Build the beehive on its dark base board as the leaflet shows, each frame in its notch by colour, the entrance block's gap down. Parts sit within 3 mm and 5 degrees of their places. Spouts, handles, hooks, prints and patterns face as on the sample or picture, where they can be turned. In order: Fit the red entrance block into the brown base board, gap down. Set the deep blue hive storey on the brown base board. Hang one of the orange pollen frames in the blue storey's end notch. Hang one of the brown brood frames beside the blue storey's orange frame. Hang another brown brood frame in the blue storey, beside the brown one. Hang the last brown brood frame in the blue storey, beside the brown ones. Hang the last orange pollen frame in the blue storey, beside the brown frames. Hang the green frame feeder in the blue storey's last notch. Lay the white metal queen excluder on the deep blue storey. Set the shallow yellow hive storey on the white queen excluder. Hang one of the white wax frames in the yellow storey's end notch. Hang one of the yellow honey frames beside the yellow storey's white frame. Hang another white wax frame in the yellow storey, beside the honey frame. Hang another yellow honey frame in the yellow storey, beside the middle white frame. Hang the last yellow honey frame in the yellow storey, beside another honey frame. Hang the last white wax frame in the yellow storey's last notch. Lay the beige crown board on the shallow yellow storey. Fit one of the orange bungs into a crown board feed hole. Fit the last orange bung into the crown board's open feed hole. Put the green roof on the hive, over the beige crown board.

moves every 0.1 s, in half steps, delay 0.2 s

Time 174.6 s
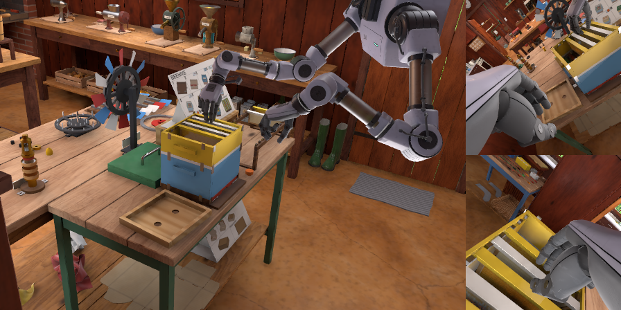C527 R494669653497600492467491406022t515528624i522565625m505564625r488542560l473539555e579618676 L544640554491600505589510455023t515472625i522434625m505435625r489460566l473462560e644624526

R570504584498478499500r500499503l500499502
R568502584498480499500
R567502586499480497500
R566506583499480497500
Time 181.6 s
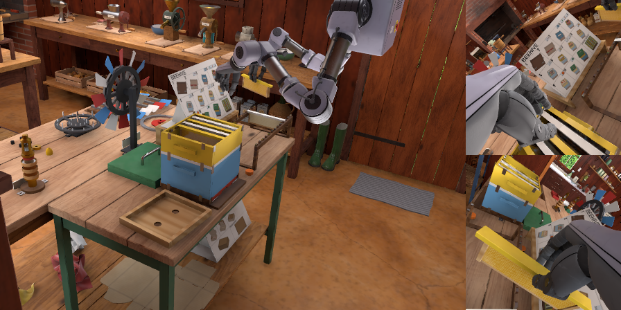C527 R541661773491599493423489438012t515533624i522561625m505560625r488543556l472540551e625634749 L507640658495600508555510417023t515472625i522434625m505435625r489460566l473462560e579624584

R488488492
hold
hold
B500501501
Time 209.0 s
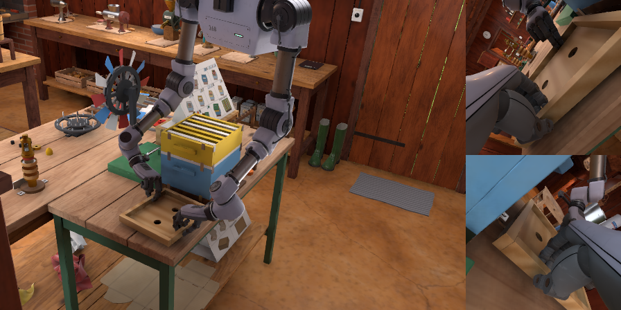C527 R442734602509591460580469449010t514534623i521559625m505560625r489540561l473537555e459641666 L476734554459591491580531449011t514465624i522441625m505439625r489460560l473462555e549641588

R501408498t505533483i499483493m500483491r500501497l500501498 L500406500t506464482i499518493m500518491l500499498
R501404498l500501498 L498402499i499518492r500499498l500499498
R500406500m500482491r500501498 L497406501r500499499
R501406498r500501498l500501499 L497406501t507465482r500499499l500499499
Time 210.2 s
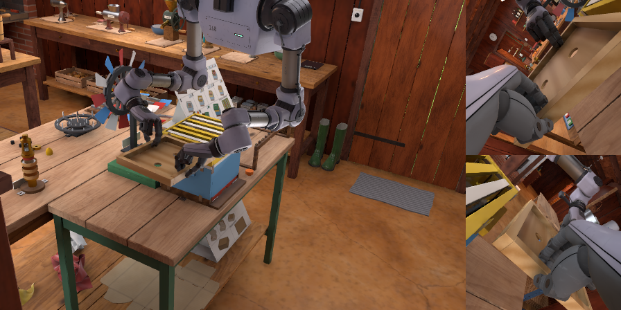C527 R441674601510591460582470451010t514535623i521558625m505560625r488542556l472539552e471638687 L476674553459591490582531451010t514465624i521441625m505440625r488457556l472460551e562639608

R492482482501492498500 L500482494502494501500
hold
R501500498
hold
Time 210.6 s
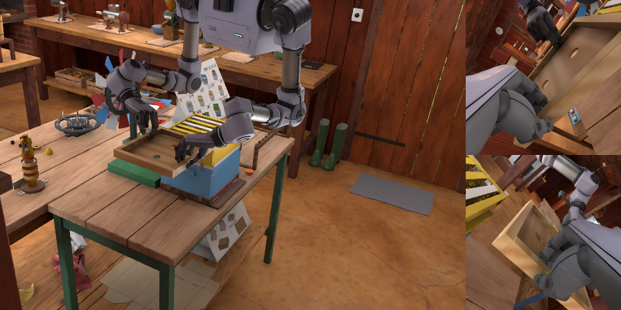C527 R439667596512591461585470456010t514535623i521558625m505560625r488542556l472539552e466640680 L477667551460591488584532456010t513465624i521441625m505440625r488457556l472460551e562638608

B499500500
L500500500 B494498500
B485494500
Lt507467484i499516493 B474490500
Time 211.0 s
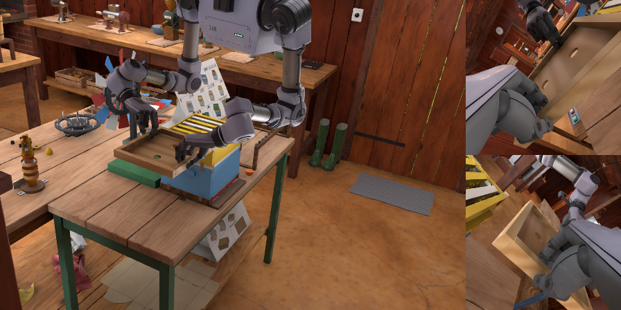C527 R439666597512591461585470456010t514535623i521558625m505560625r488542556l472539552e465640680 L477667552459591488584532456010t514465624i521441625m505440625r488457556l472460551e562638608

B463486500
B454482500
B447479501
B444477501
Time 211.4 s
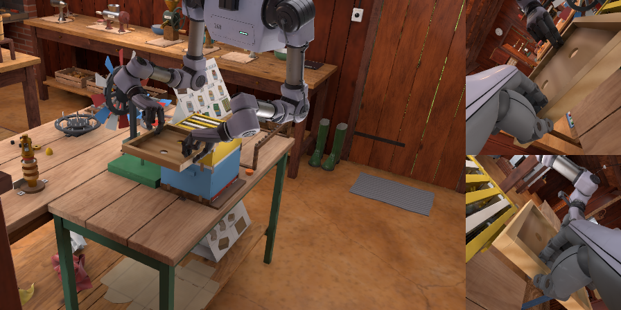C527 R444667609513591461585470456010t514535623i521558625m505560625r488542556l472539552e469640690 L482667564460591488584532456010t514465624i521441625m505440625r488457556l472460551e567638618

B442477500
B441477500
B443477501
B447479501
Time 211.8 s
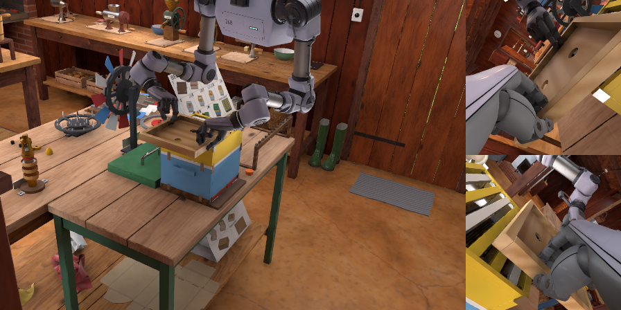C527 R454667635513591461585470456010t514535623i521558625m505560625r488542556l472539552e479640715 L492667590460591488584532456010t514465624i521441625m505440625r488457556l472460551e576638643

B453481500
B460484500
B469488500
B478492500
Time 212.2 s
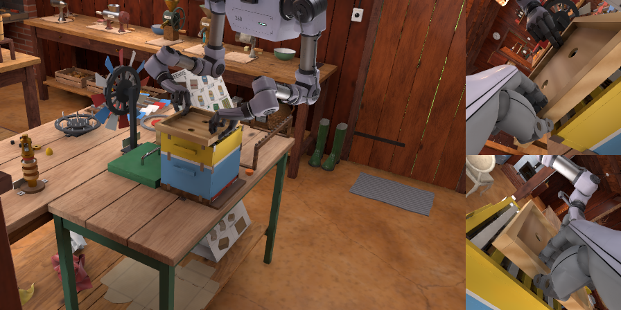C527 R463667658513591461585470456010t514535623i521558625m505560625r488542556l472539552e488640739 L501667613460591488584532457010t514465624i521441625m505440625r488457556l472460551e585638667

B489496500
hold
Rt507533484r500501500l500501499
hold
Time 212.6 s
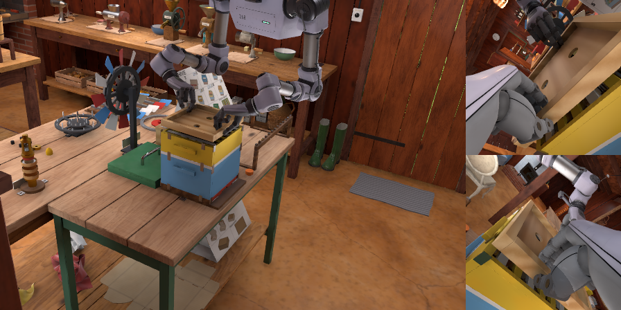C527 R466667666513591461585470456010t514535623i521558625m505560625r488542556l472539552e492640749 L504667621459591488584532457010t514465624i521441625m505440625r488457556l472460551e589638678

hold
hold
R502512501501500498500 L502510501501500498500
R501524503 L503520503
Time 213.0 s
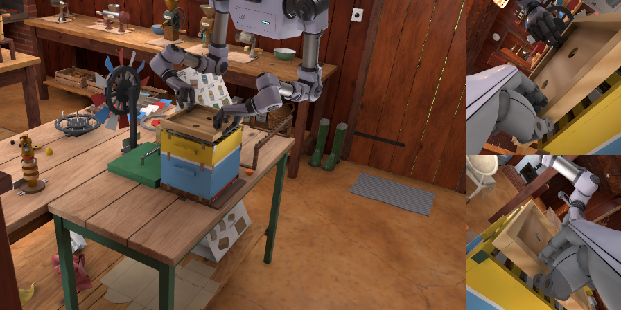C527 R466667665513591461585470457010t514534623i521558625m505560625r488543556l472540551e492640749 L504667620459591488584532457010t514465624i521441625m505440625r488457556l472460551e589638677

R501524503501500498500 L501522503501500498500
R499518502 L499518502
R500512500 L500510500
Rt504525489i499487495m500486493 L502506501t505474489i499513495m500513494
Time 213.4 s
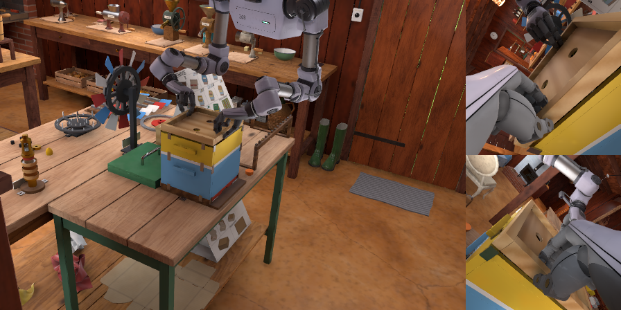C527 R466671666514591462585469457010t514535623i521558625m505560625r488543556l472540551e492640749 L504671621461591489585531457010t514465624i522441625m505439625r488457556l472460551e589638678

R500504500t501509497i500496498m500495498 Lt502491497i500504498m500505498
Rt500499500i500501500m500501500 L500502500t500501500i500499500m500499500
R500500500
Ri500501500
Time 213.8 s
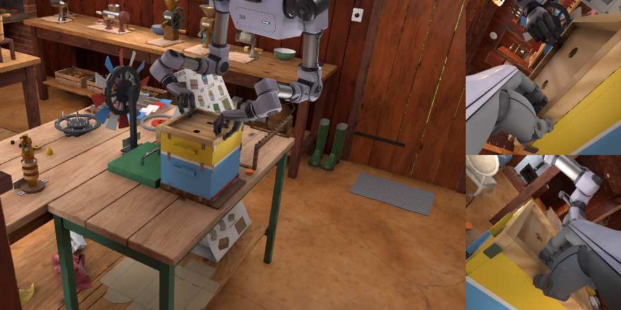C527 R466673666514591462585469457011t514534623i522559625m505560625r488543556l472540551e493640749 L504673621461591489585531457012t514466624i522440625m505439625r488457556l472460551e589638678

Rt501500500m500501500 Lt500501500i500499500m500500499
Rt500498500i500503500m500503500 Lt500503500i500497500m500498500
Rt500497500i500503500m500504500 Lt501506500i500495500m500495500r500501503l500501502
Rt500497500m500502500 Lt501505500r500501505l500501504
Rr500499503l500499503 Lt501502500i500498500m500499500r500501505l501502505
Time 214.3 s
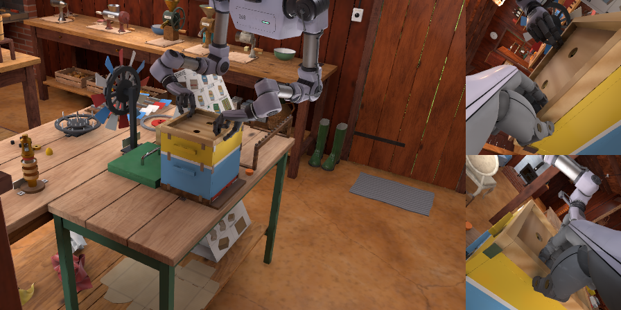C527 R466673666514591462584469456017t514531623i522562625m505564625r488543556l472540551e493640749 L504673621461591489585531457018t514469624i522437625m505436625r488458556l472460551e589638678

Rt501499501i500501501r500497506l501498505 Lr500501506l500501505
Ri500501500r500497507l501498506 L500498500r500501505l500501504
R500498500i500501500r500499506l500499505 Lm500501500
Rr500500504l500499504
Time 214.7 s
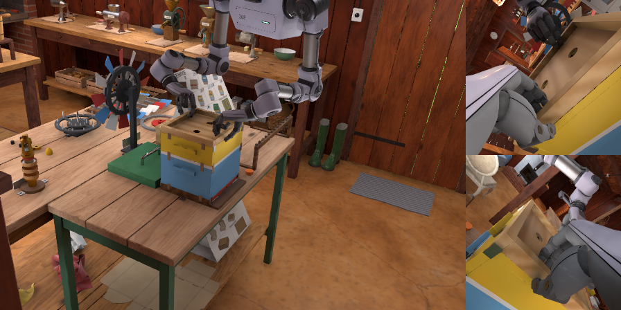C527 R466673666514591462584469456021t514528624i522564626m505565625r489541560l473539554e493640749 L504673621461591489585531457024t515472624i522434625m505434625r489459563l473462557e589638678

Ri500501500r500500503 Lr500500501l500500501
hold
hold
R500474500 L500474500
R496448499500502500500 L501450496501498498500t500502500i500498500m500497500
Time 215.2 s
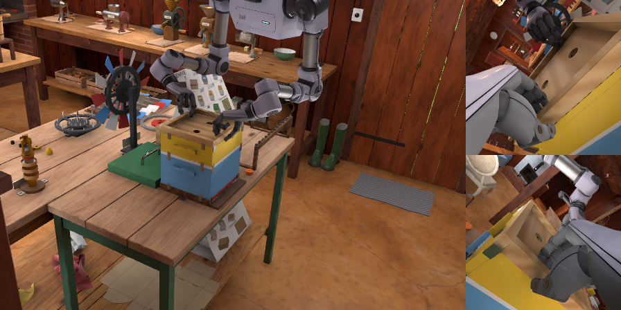C527 R466672666514591462584469456022t515528624i522565625m505565625r489540566l473537559e493640749 L504672621461591489585531457023t515472624i522434625m505435625r489460566l473463559e589638678

R482438502503512499500 L501446479505494491500t500506500i501494500m500494500
R468440507506522496500 L504454459509488482500t500509500i501491500m500491500
R456456510508530494500 L507474445511486474500t500509500i501491500m500491500
R452474510508534494500 L508494441514484473500
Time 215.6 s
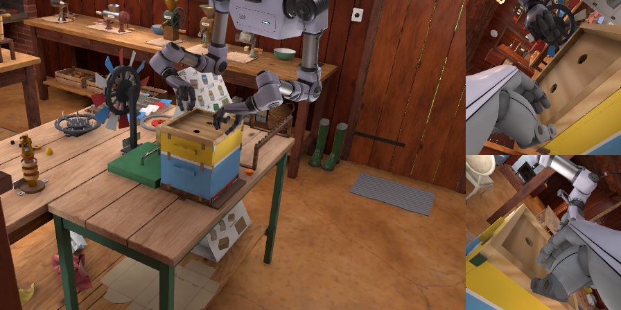C527 R464663666513592462583469453022t515528624i522565625m505565625r489540566l473537559e489640751 L505664619464593489586529459028t515474624i522432625m505432625r489460566l473463560e588639676

R452480510508536494500 L510500438515484471500
R450480510508536494500 L508502441514484473500
R448480509508536494500 L506502453510488478500
R450480510510536495500 L505502468505492485500
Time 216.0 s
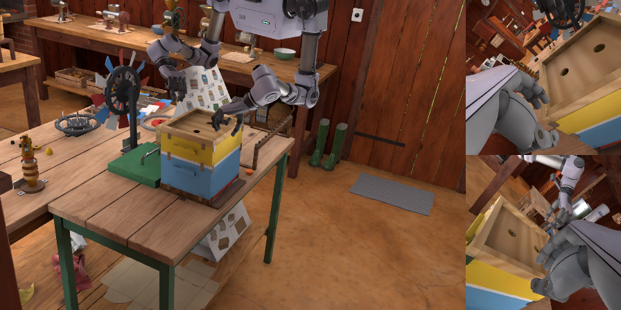C527 R454656668508594466567470432022t515528624i522565625m505565625r489540566l473537559e479635762 L507661607484599496595514472045t515483624i523423625m505423625r489460566l473463560e583641660

R449480511510536497500 L502500482503494492500
R450480510510536497500
R452482510510536495500
R448480509508538494500
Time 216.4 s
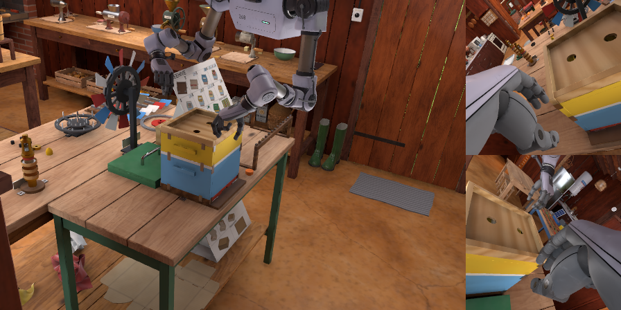C527 R443651671502596471545473415022t515528624i522565625m505565625r489540566l473537559e470630770 L509662599496600501598504479046t514483624i523423625m505423625r489460566l473463560e579640651

R450480510508536496500
R449480511510536497500
R450480510510536497500
R450480510510536495500
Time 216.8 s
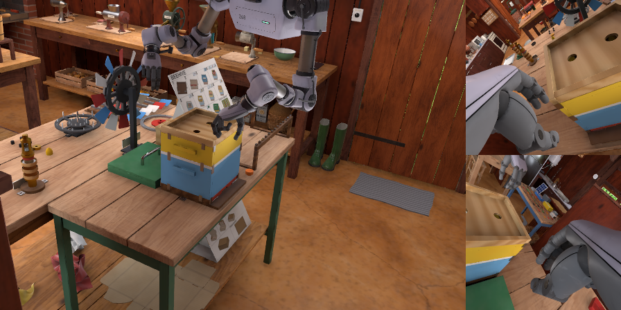C527 R431647673499598478518479404022t515528624i522565625m505565625r489540566l473537559e464626774 L509662599496600501598504480046t514483624i523423625m505423625r489460566l473463560e579640652

R450480510510534495500
R452482508508532496500
R464486506507526498500
R475490506505520498500
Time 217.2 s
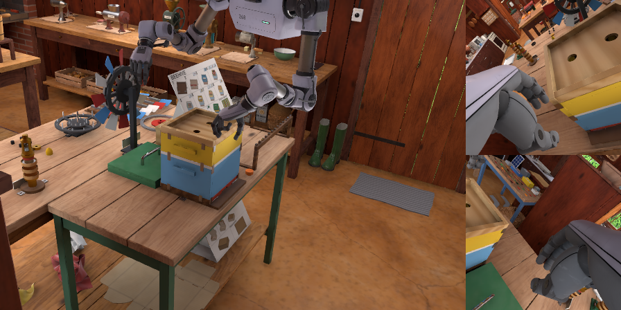C527 R420643676498599486491486401022t515528624i522565625m505565625r489540566l473537559e458623774 L509662599496600501598504480046t514483624i523423625m505423625r489460566l473463560e579640652

R487494502503510499500
hold
hold
hold
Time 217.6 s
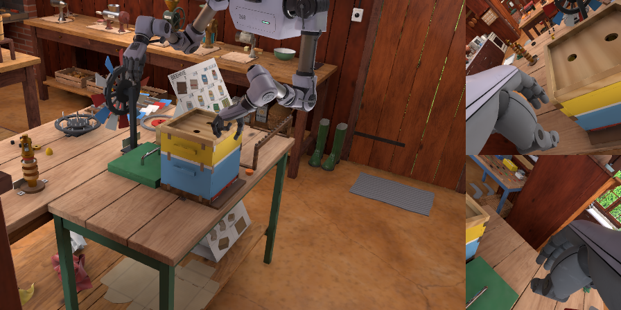C527 R414640677498599490476490403022t515528624i522565625m505565625r489540566l473537559e456623772 L509662599496600501598504480046t514483624i523423625m505423625r489460566l473463560e579640652

hold
B496497503
B487491508
B477484513
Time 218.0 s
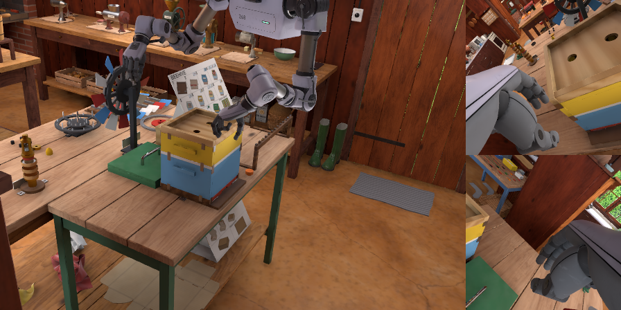C527 R414640677498599490476490403022t515528624i522565625m505565625r489540566l473537559e456623772 L509662599496600501598504480046t514483624i523423625m505423625r489460566l473463560e579640652

R501502504 B469477518
B461471523
B455467527
B451464529
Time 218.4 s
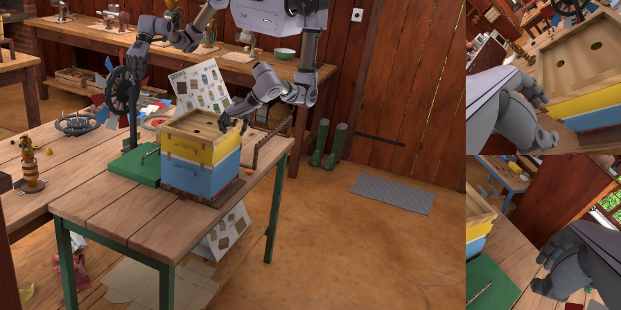C527 R417640684498599490481490402022t515528624i522565625m505565625r489540566l473537559e455623779 L515662611496600501599504484046t514483624i523423625m505423625r489460566l473463560e582640663

B449463530
B447461531
B448462531
B451464530
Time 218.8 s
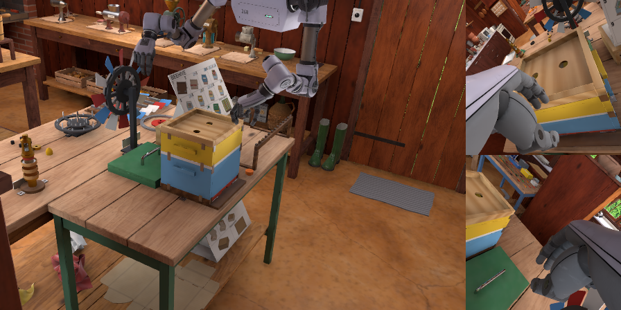C527 R422640700499599490490490401022t515528624i522565625m505565625r489540566l473537559e451623798 L526662636496600500600504493046t514483624i523423625m505423625r489460566l473463560e588640693

L500500500 B455467527
B460470524
B466476520
B474482516
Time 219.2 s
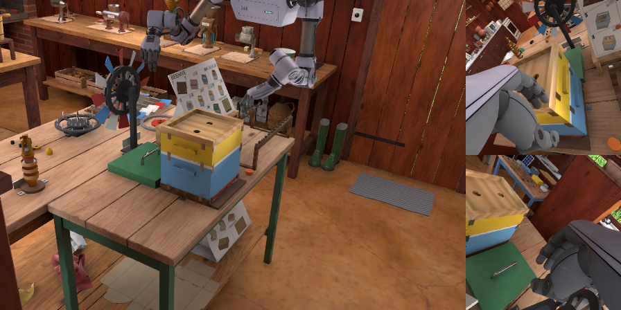C527 R425640716500599490498490401022t515528624i522565625m505565625r489540566l473537559e446623816 L535662661496600500600504502046t514483624i523423625m505423625r489460566l473463560e592640725

B483488510
hold
hold
hold
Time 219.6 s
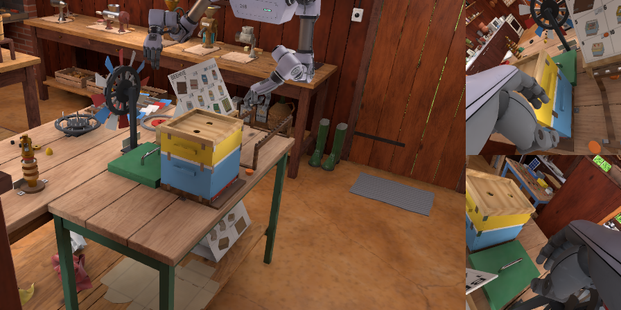C527 R426640724501599490503490401022t515528624i522565625m505565625r489540566l473537559e442623826 L538662674496600500600504506046t514483624i523423625m505423625r489460566l473463560e592640742

hold
hold
hold
L499522497
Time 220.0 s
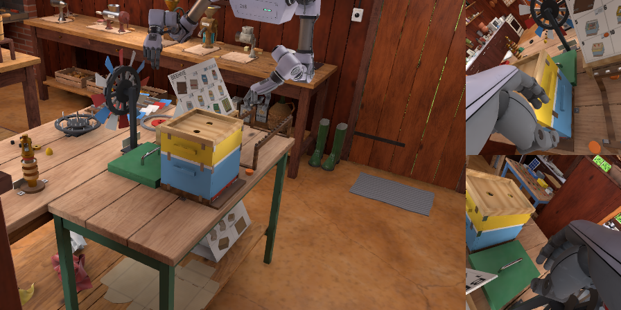C527 R426640723501599490502490401022t515528624i522565625m505565625r489540566l473537559e442623826 L538662673496600500600504506046t514483624i523423625m505423625r489460566l473463560e592640742

L498548495500502500500
L497572497
L499590497
L500598500
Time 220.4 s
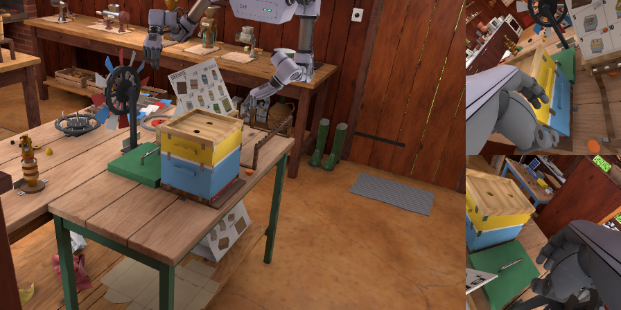C527 R426640723501599490502490401022t515528624i522565625m505565625r489540566l473537559e442623826 L538669672496600500600504505046t514483624i523423625m505423625r489460566l473463560e592641743

L502600501
L502598501
L500602500
L500600500
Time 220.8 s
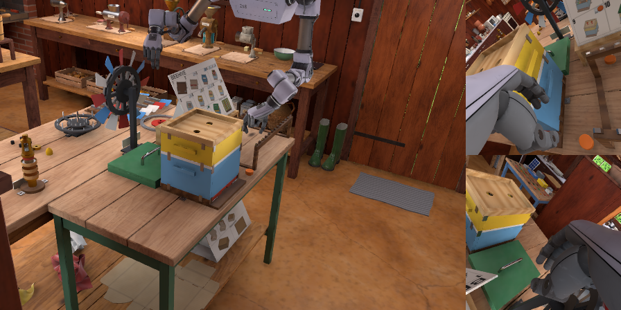C527 R426640723501599490502490401022t515528624i522565625m505565625r489540566l473537559e442623826 L538690672496600500600504505046t514483624i523423625m505423625r489460566l473463560e591641745

L500598500
L500596500
L500588500
L500572500
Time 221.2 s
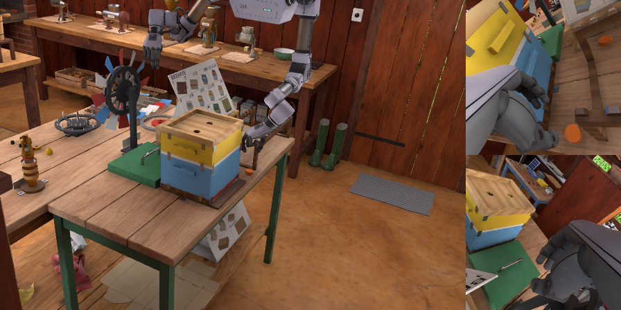C527 R426640723501599490502490401022t515528624i522565625m505565625r489540566l473537559e442623826 L538713672496600500600504505046t514483624i523423625m505423625r489460566l473463560e589641743

L500548500
L500524500
hold
hold
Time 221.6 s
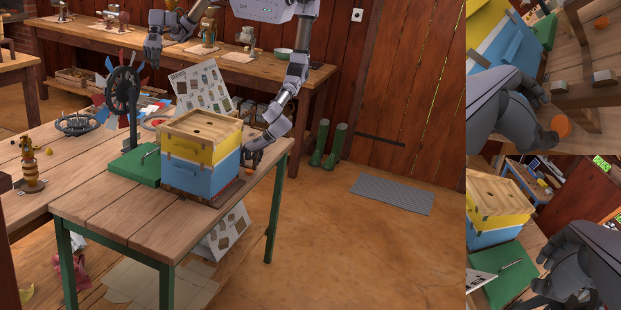C527 R426640723501599490502490401022t515528624i522565625m505565625r489540566l473537559e442623826 L537727672496600500600504505046t514483624i523423625m505423625r489460566l473463560e585640737

hold
L502524501
L502546501
L502546501
L500534500
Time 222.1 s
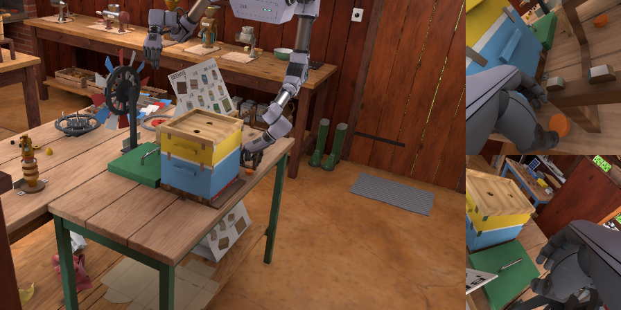C527 R426640723501599490502490401022t515528624i522565625m505565625r489540566l473537559e442623826 L538729672496600500600504505046t514483624i523423625m505423625r489460566l473463560e585640736

L500520500
L500506500
hold
Lt501498500i500502500m500502500
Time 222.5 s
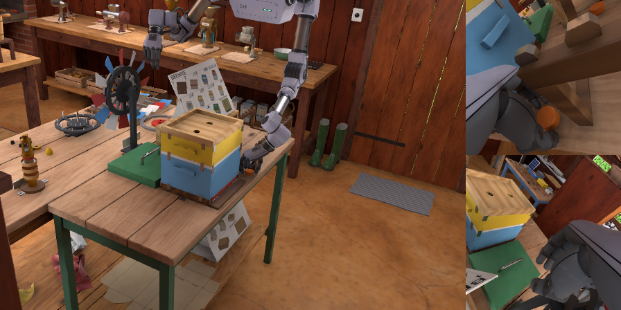C527 R426640723501599490502490401022t515528624i522565625m505565625r489540566l473537559e442623826 L538737672496600500600504505046t514483624i523423625m505423625r489460566l473463560e582639730

Lt501494500i500505500m500505500
L500502500t500491500i499508500m500508500
Lt500490500i499510500m500510500
Lt500490500i499511500m500511500
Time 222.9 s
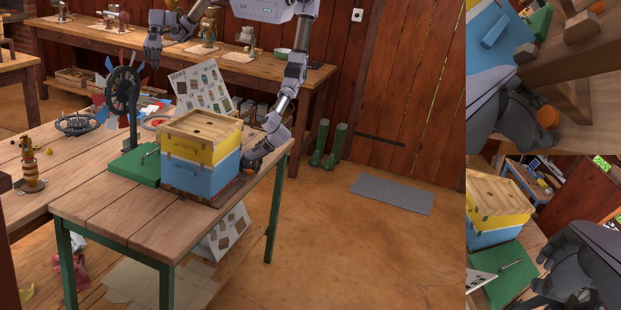C527 R426640723501599490502490401022t515528624i522565625m505565625r489540566l473537559e442623826 L538737672496600500600504505041t515481624i523425625m505425625r489460566l473463560e582639730

Lt501497499i500501499m500501499
Lt501486496i500504498m500504497r500500498l500500498
Lt502476492i499508497m500508495r500500497
Lt502476492i499511497m500511496l500500497
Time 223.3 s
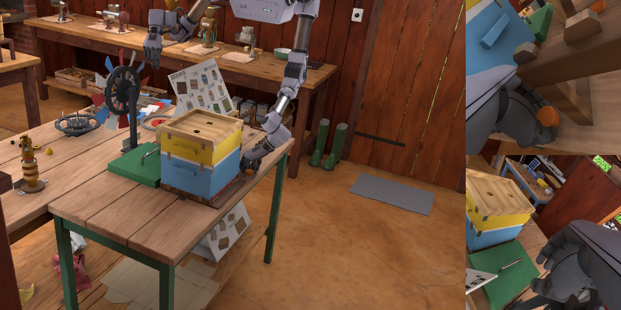C527 R426640723501599490502490401022t515528624i522565625m505565625r489540566l473537559e442623826 L538737672496600500600504505030t515477625i522432626m505432626r489460566l473463560e582639730

Lt503476493i499514497m500513496r500500497
L500498500t503477493r500500497l500500498
Ll500500498
L500500500r500500497l500500498
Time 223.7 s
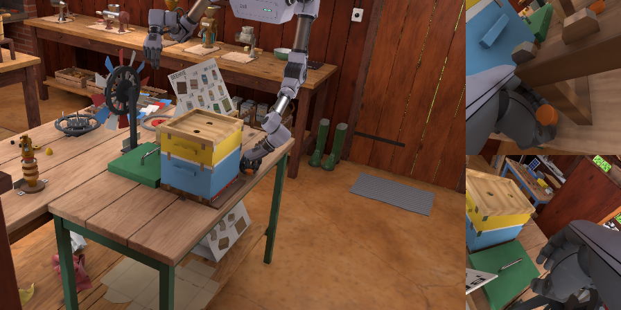C527 R426640723501599490502490401022t515528624i522565625m505565625r489540566l473537559e442623826 L538737672496600500600504505028t515474624i522431625m505431625r489460563l473463557e582639730

hold
Lr500499497l500499498
hold
hold
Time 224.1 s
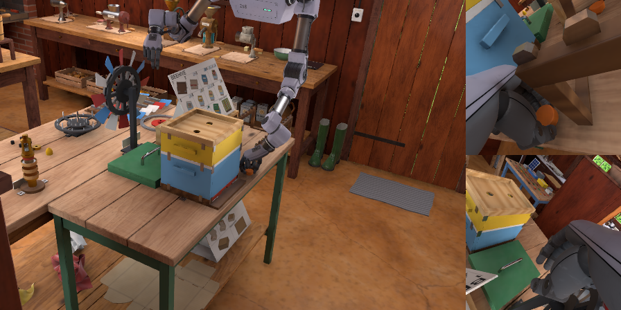C527 R426640723501599490502490401022t515528624i522565625m505565625r489540566l473537559e442623826 L538737672496600500600504505028t515474624i522431626m505431625r489460559l473463554e582639730

L500476500r500499499l500499498
L500448500
L499422502
L500406500
L500394500
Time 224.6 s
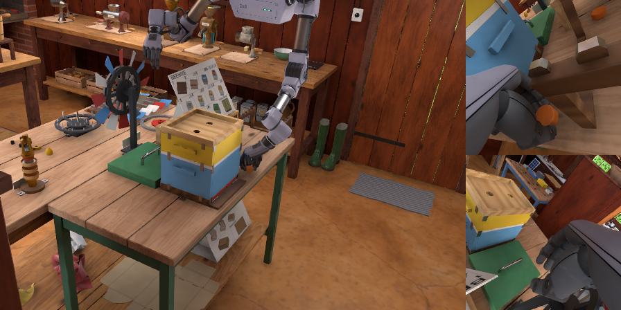C527 R426640723501599490502490401022t515528624i522565625m505565625r489540566l473537559e442623826 L538731672496600500600504505028t515474624i522431626m505431625r488458557l472461551e584640735

L500396500
L498392499
L500394500
L500392500
